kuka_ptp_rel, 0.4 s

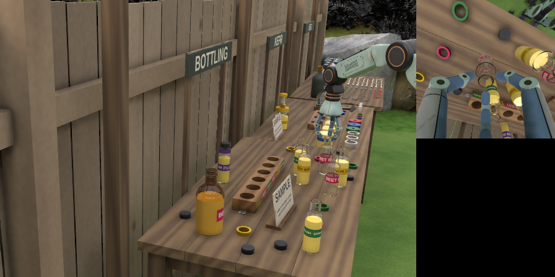R joints 41 46 67 4 63 -125, 471 -410 170, 0 0 -100, 13 99 0, 44, tips 0 -30 146, 26 15 147, -26 15 147. Torso joints 307. Base. Camera 316 1619 743, 30 -91 -30, -94 -33 4

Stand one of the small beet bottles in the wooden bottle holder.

PTP_REL {A1 -0.10, A2 1.11, A3 0.95, A4 0.08, A5 -2.07, A6 -0.08}
GRIP(44.6)
